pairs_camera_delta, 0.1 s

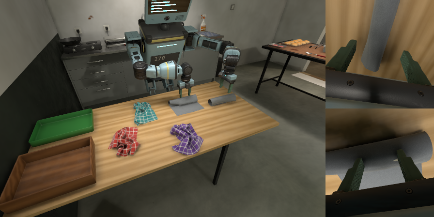R 168 -101 1182, 4 81 58, 94 -22 25, 60. L 454 -145 1134, 3 81 59, -35 -55 76, 80. Base. Camera 681, -4 -81 -59

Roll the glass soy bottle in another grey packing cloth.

R: position x=+3 y=+7 z=-8 rotation rx=+0.0 ry=+0.0 rz=+0.1 | L: position x=+0 y=+0 z=+0 | base forward=+0 left=+0 turn_left=+0.0
